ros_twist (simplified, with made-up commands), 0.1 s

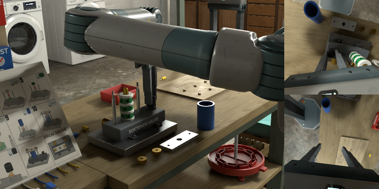R 505 -286 240, 0 0 -100, 100 -1 0, 90. L 582 42 103, 0 0 -100, -36 93 0, 31. Base. Camera -238 949 538, 65 -69 -32, -74 -68 -4

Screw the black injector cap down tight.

right_twist: {linear: {x: 0.000, y: 0.000, z: 0.000}, angular: {x: 0.00, y: 0.00, z: 0.00}}
right_gripper: {position: 0.090}
left_twist: {linear: {x: 0.002, y: 0.011, z: -0.002}, angular: {x: 0.00, y: 0.00, z: -2.14}}
left_gripper: {position: 0.000}
cmd_vel: {linear: {x: 0.000, y: 0.000}, angular: {z: 0.00}}
